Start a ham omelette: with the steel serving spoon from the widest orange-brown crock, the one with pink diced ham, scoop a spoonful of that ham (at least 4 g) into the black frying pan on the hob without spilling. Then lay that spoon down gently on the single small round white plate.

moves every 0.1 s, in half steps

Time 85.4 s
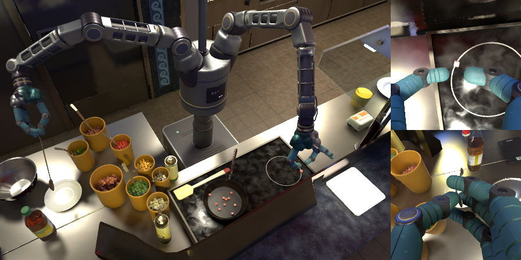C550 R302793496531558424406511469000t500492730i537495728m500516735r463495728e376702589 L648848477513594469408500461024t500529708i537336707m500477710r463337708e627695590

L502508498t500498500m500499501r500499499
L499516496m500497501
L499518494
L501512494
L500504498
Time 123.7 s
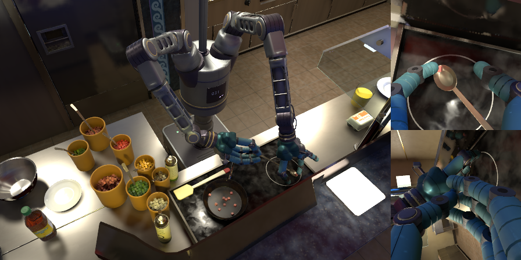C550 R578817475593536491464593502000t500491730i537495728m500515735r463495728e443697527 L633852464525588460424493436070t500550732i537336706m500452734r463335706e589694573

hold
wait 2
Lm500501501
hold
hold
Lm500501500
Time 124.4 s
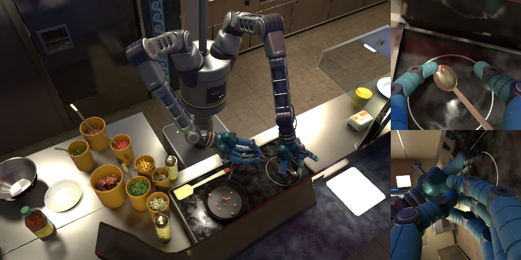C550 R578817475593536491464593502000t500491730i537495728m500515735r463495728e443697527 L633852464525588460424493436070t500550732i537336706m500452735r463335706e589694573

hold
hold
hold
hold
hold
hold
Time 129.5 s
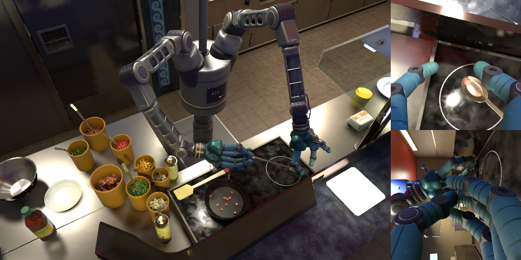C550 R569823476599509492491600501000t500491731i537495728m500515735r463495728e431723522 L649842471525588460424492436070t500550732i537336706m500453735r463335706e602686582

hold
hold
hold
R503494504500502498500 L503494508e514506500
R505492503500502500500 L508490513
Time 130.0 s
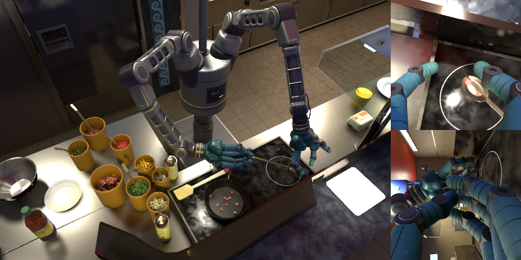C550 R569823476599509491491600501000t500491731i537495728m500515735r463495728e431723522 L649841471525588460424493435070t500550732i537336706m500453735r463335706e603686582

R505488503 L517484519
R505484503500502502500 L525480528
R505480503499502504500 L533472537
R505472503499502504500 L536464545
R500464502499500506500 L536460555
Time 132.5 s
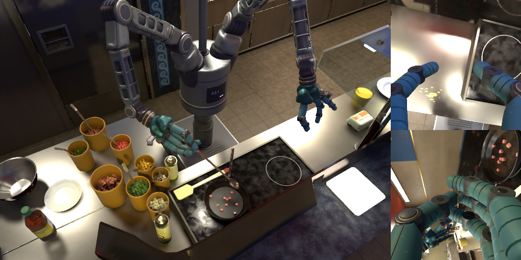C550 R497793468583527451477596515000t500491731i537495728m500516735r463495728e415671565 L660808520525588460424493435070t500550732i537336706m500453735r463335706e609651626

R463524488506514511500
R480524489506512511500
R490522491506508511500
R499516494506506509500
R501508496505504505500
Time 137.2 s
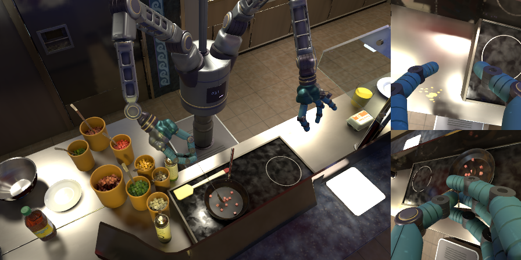C550 R495797458573561469435549442000t500491731i537495728m500515735r463495728e426664563 L660808520525588460424492435070t500550732i537336706m500453735r463335706e609650626

R506490499477478522500
R506490501477478520500
R504492501477476520500
R504492501477476520500
R504492501477476520500
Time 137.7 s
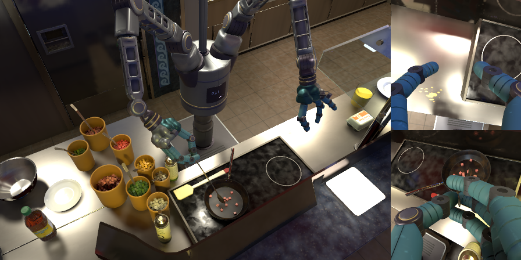C550 R496796457568568471444523421000t500492731i537495728m500515735r463495728e429661565 L661808520525588460424492435070t500550732i537336706m500453735r463335706e609650626

R504492501477476520500
R505492503477476518500
R505494503474476516500
R503496504474476516500
R503496504476476516500
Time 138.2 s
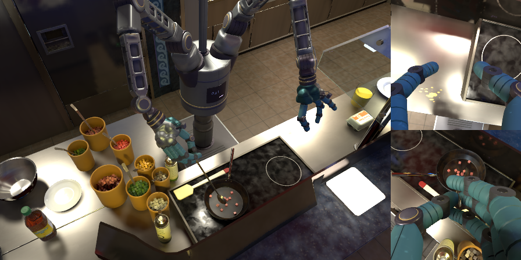C550 R497796457563572470462495408000t500492731i537495728m500516735r463495728e430659567 L660808520525588460424493435070t500550732i537336706m500453735r463335706e609650626

R501494504476474516500
R503494506476474516500
R503494504478478514500
R503494504482482511500
R501496504485486509500
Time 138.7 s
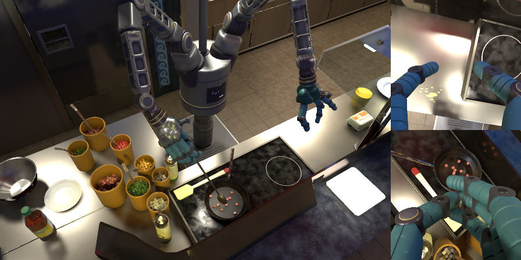C550 R497795457560574469483474405000t500492731i537495728m500516735r463495728e431658568 L661808520525588460424492435070t500550732i537336706m500453735r463335706e609650626

R501496504491492506500
hold
R501494504498498500500
hold
hold
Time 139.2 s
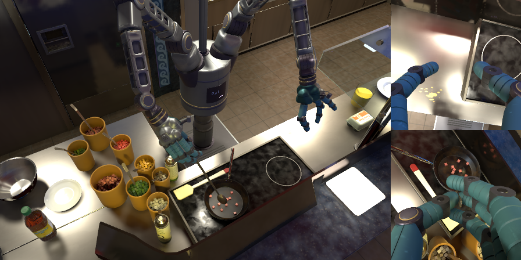C550 R497795457559574468486470405000t500492731i537495728m500516735r463495728e430658569 L661808520525588460424492435070t500550732i537336706m500453735r463335706e609650626

hold
hold
R497488505502502498500
R493480505503504495500
R487464504505506495500
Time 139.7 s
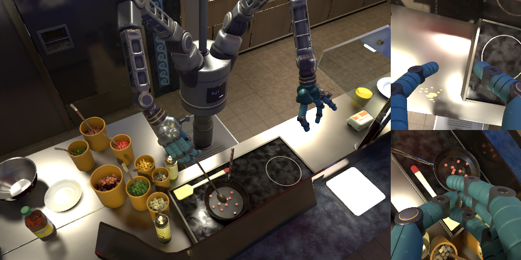C550 R496793457560574469484473405000t500492731i537495728m500516735r463495728e431657570 L661808520525588460424493435070t500550732i537336706m500453735r463335706e609650626

R481450505507508495500
R471430509511512494500
R460420513513516494500
R443412514515518491500
R428410516515520491500
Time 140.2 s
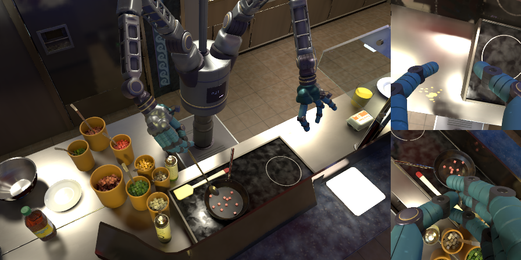C550 R485775459560574468469484406000t500492731i537495728m500516735r463495728e434650580 L661808520525588460424492435070t500550732i537336706m500453735r463335706e609650626

R410416517515520491500
R402420521512522490500
R392424522512522488500
R385428525512522488500
R379436527511522490500
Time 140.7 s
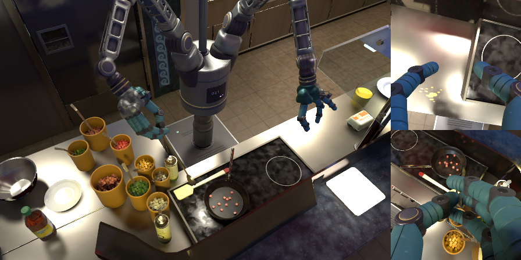C550 R458756464559572464450498413000t500492731i537495728m500516735r463495728e435644592 L660808520525588460424493435070t500550732i537336706m500453735r463335706e609650626

R377444527511522490500
R372454526509520490500
R369466526509520490500
R365480527507520493500
R363488527505520493500
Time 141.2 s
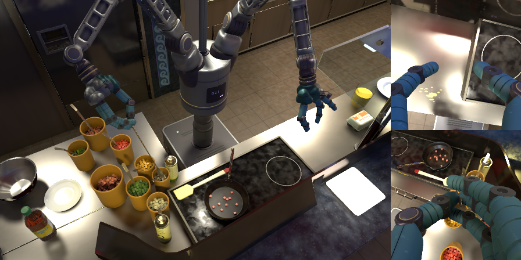C550 R424747470557571458435508425000t500492731i537495728m500516735r463495728e433644595 L660808520525588460424492436070t500550732i537336706m500453735r463335706e609651626

R361496529505520493500
R361502529503520493500
R361510529501518496500e450530480
R361516529499516496500
R357522530500516498500
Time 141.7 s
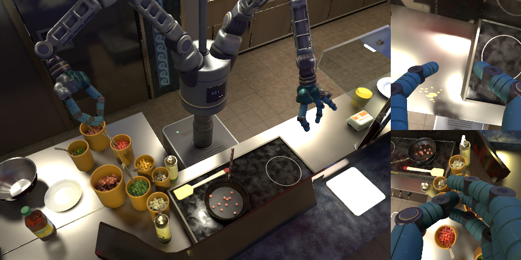C550 R388749476553570452425513436000t500492731i537495728m500516735r463495728e423651590 L661808520525588460424493435070t500550732i537336706m500453735r463335706e609650626

R359526530498516498500
R363528529496516499500
R363532531496516499500
R365532529496516501500
R367534528496516501500
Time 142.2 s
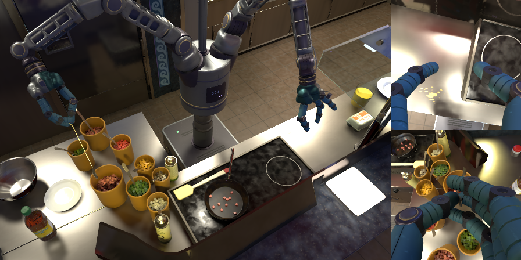C550 R352757483548568445417514445000t500492731i537495728m500516735r463495728e406664584 L660808520525588460424493435070t500550732i537336706m500453735r463335706e609650626

R373538527494514499500
R379544528494514499500
R389554527492514499500
R399562527492514499500
R410572529490512500500
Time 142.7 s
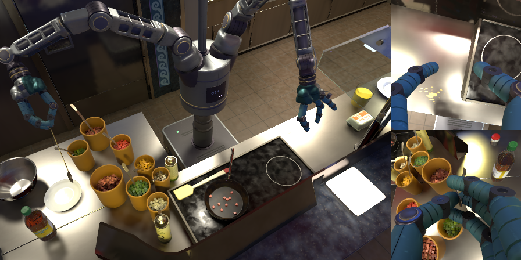C550 R323771489544565438413514453000t500492731i537495728m500516735r463495728e388685583 L660808520525588460424493435070t500550732i537336706m500453735r463335706e610651626

R419578528490512500500
R429578526490510500500
R439574522490510500500
R451562520492508499500
R462548517494508499500
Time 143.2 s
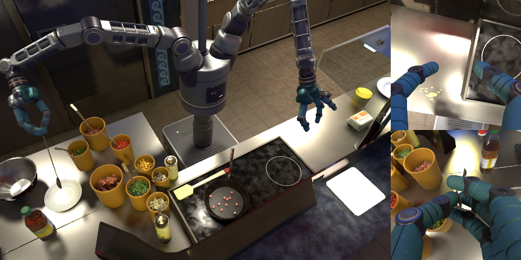C550 R307789494542560431411513457000t500492731i537495728m500516735r463495728e375705586 L660808520525588460424493435070t500550732i537336706m500453735r463335706e610651626

R475532510494506501500
R485518507
R493506505
hold
hold
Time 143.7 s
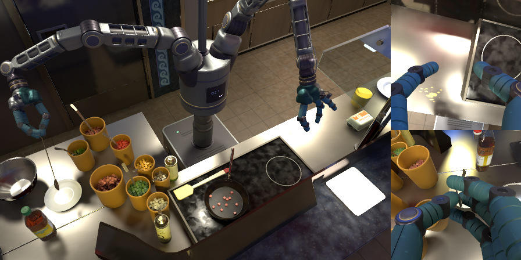C550 R304793495540558429410512459000t500492731i537495728m500516735r463495728e372711588 L660808520525588460424492435070t500550732i537336706m500453735r463335706e610651626

hold
hold
hold
hold
hold
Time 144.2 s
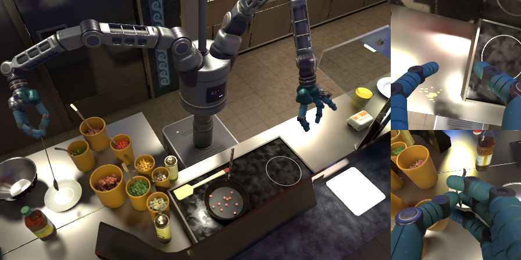C550 R304793495540559429410511459000t500492731i537495728m500516735r463495728e372710588 L660808520525588460424493435070t500550732i537336706m500453735r463335706e610651626

R502496502
hold
hold
R503494504
R501496506498500500500
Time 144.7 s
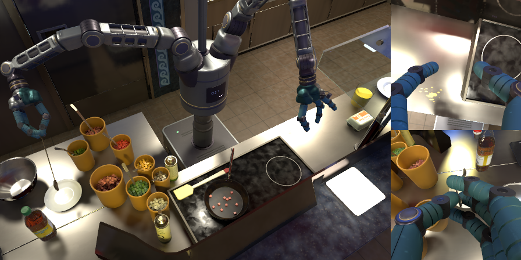C550 R304793495540559429410511459000t500492731i537495728m500516735r463495728e372710588 L660808520525588460424493435070t500550732i537336706m500453735r463335706e610651626

R502502510496500501500
R498516514494500499500
R497534519489500498500
R496554523487500496500
R494570527483500495500
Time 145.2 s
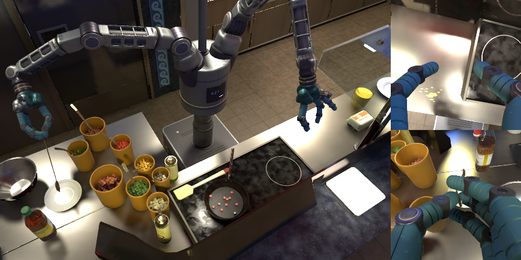C550 R303802498540553425410509458000t500492731i537495728m500516735r463495728e370715590 L660808520525588460424492435070t500550732i537336706m500453735r463335706e610651626

R494578527481500493500
R494584525481500493500
R497584517483502495500
R499584508487502496500
R504578497489502498500
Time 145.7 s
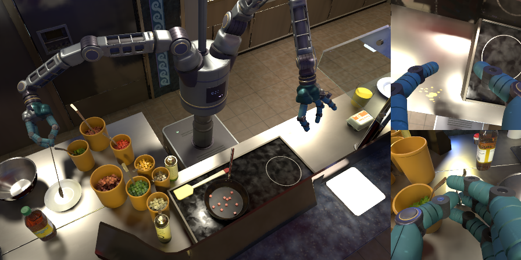C550 R302824502543540419411508456000t500492731i537495728m500516735r463495728e363738596 L660808520525588460424493435070t500550732i537336706m500453735r463335706e610651626

R506572489
R508564485496502501500
R507554483
R504546489502502502500
R501540494509500505500
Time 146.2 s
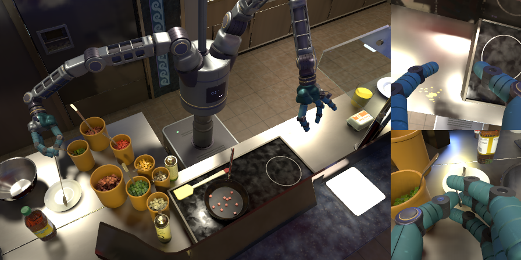C550 R303841498543539419411508456000t500492731i537495728m500516735r463495728e363756595 L660808520525588460424493435070t500550732i537336706m500453735r463335706e610651626

R500538502514500510500
R499540508520500513500
R500544512527500516500
R498544514531498517500
R498544514531498517500
